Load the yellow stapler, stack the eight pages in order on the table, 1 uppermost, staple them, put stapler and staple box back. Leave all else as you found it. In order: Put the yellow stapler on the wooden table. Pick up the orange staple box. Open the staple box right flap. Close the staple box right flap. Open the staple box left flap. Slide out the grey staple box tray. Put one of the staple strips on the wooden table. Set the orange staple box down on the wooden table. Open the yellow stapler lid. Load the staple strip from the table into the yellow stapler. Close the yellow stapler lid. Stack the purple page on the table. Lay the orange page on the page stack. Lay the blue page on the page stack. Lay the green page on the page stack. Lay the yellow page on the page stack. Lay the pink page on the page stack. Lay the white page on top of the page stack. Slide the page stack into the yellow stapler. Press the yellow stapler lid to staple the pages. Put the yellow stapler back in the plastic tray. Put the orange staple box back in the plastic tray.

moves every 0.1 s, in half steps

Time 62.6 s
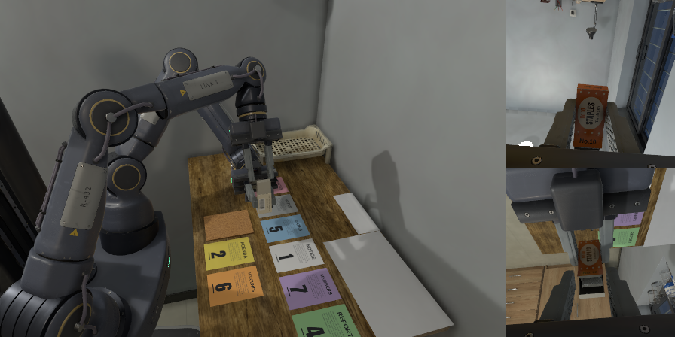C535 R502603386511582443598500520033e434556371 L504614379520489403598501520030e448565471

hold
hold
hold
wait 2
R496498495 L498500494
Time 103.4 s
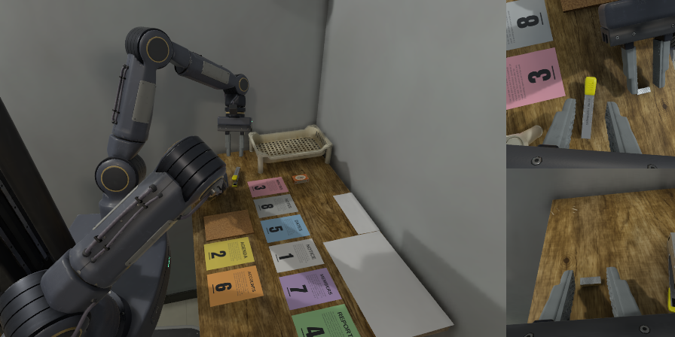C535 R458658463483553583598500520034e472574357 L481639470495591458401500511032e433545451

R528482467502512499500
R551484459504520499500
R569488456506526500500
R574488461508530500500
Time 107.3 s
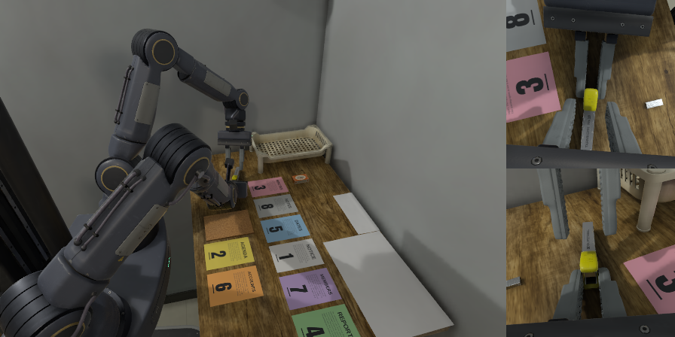C535 R481661461510547588599500489016e465571363 L481650465495591458401500511032e437546451

L497518490
L495536483502502499500
R498498499 L496534485
L497520488
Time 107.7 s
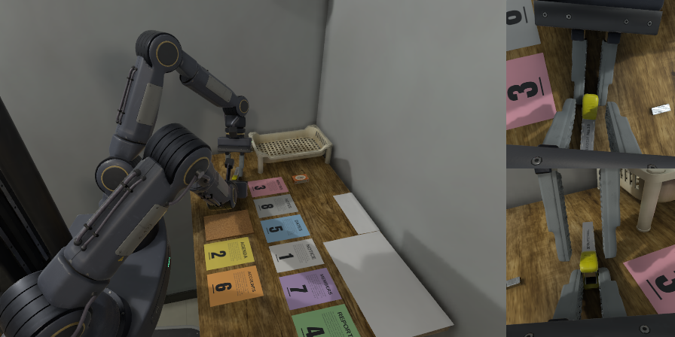C535 R481661461510547588599500489016e465571363 L481655463495591458401500512032e439548451

hold
L497502497
hold
hold
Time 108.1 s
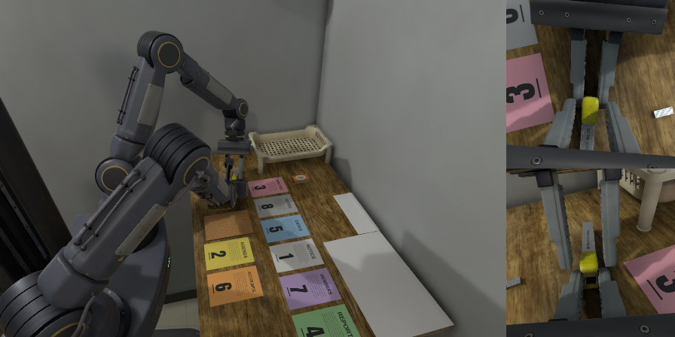C535 R481661461510547588599500489016e465571363 L480657462495591458401500512032e440548451

L499498498500500500497
hold
hold
L497498497500500500497
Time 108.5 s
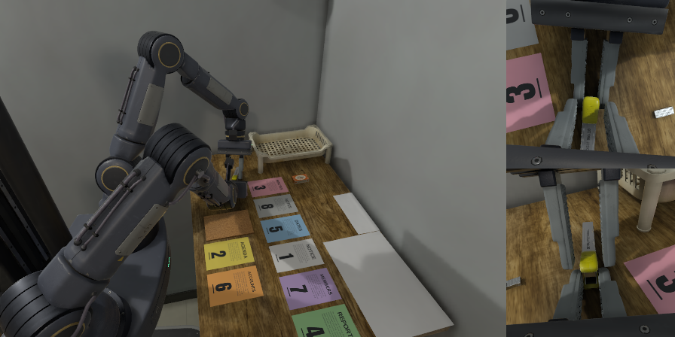C535 R481661461510547588599500489016e465571363 L481657462495591458401500512026e440548451

hold
L498496499500500500497
hold
L499498498500500500497
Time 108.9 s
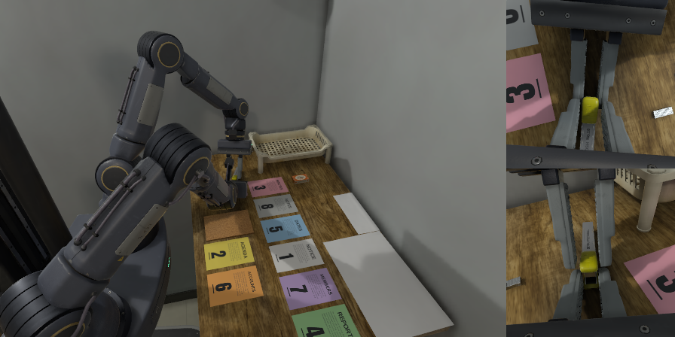C535 R481661461510547588599500489016e465571363 L480657462495591458401500512020e440548451

hold
L499498498500500500497
L498498499
L498498499500500500497
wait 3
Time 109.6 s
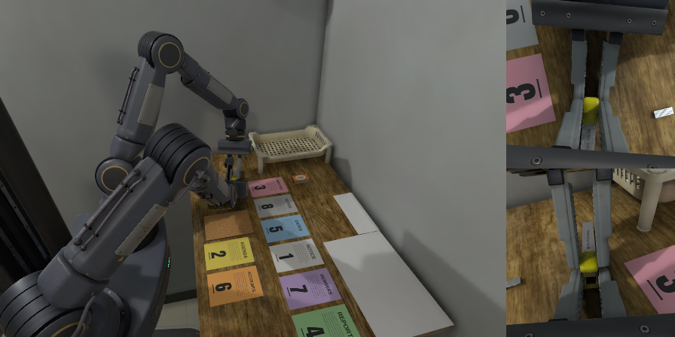C535 R481661461510547588599500489016e465571363 L481657462495591458401500512017e440548451

L498494499502500499500
L498488501506500498500
L499480504508500498500
L498474509508500498500
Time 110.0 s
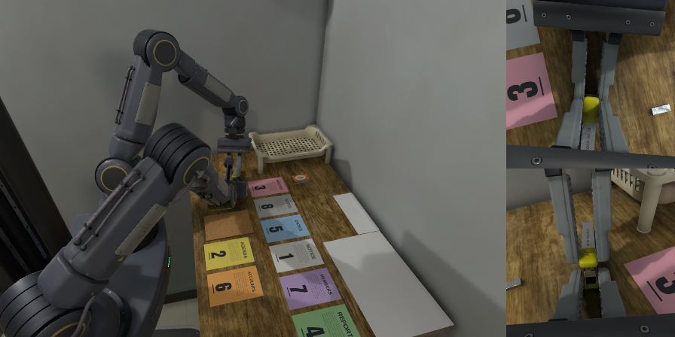C535 R481661461510546588599500489016e465571363 L481655463495592461401500512017e438547450

L500468515510500499500
L501464520514500498500
L501464527516500498500
L503466534516500498500
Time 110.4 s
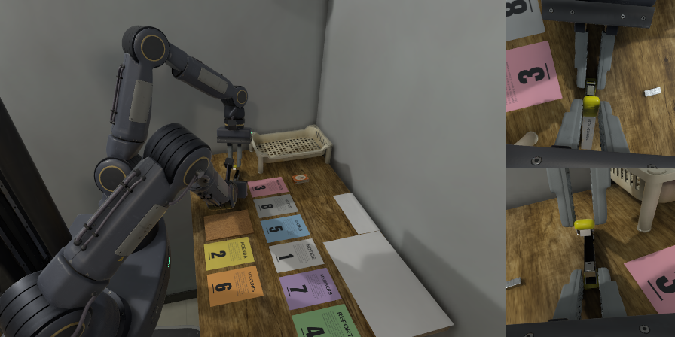C535 R481661461510547588599500489016e465571363 L481647468496596471401500512017e432544449

L503470541518500497500
L504476546520500497500
L506484552520500497500
R497498497499500498500 L506492559520498499500
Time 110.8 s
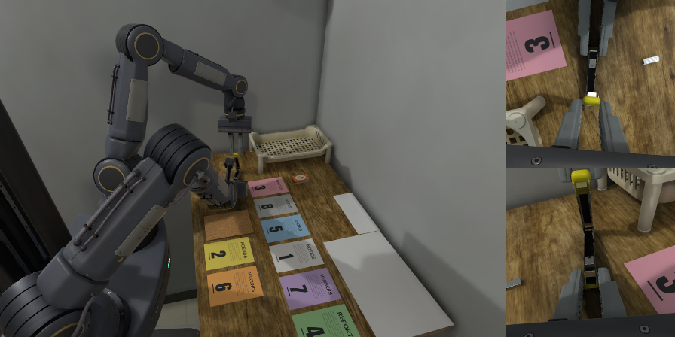C535 R481661461510547588599500489016e465572363 L482642477498598482401500512018e429543448

L506502559520498499508
L506512559522500496500
R499498496 L505522550520500497500
L504528545520500499500
